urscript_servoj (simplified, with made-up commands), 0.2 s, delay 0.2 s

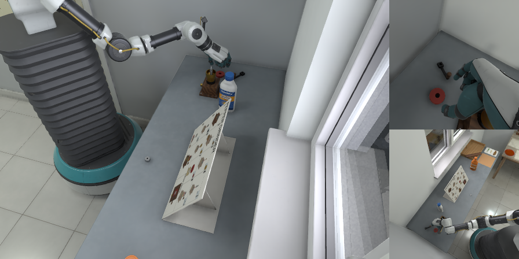R joints 30 14 67 -4 -59 50, 616 -385 86, 20 19 -96, 69 -73 0, 40, tips 14 9 124, 15 84 125, 7 43 74, -10 40 66, -22 39 60. Torso joints 337. Base. Camera -45 -1268 873, 33 57 -75, 85 -52 -2
servoj([0.5299, 0.2395, 1.1693, -0.0617, -1.0236, 0.8771])
rq_move(150)
set_thumb([0.014, 0.009, 0.124])
set_index([0.015, 0.084, 0.125])
set_middle([0.007, 0.043, 0.074])
set_ring([-0.010, 0.040, 0.066])
set_little([-0.022, 0.039, 0.060])
set_torso([0.337])
set_base([0.000, 0.000, 0.0000])

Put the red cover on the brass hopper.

servoj([0.5537, 0.2223, 1.0495, -0.0629, -0.9225, 0.8227])
set_thumb([0.015, 0.009, 0.124])
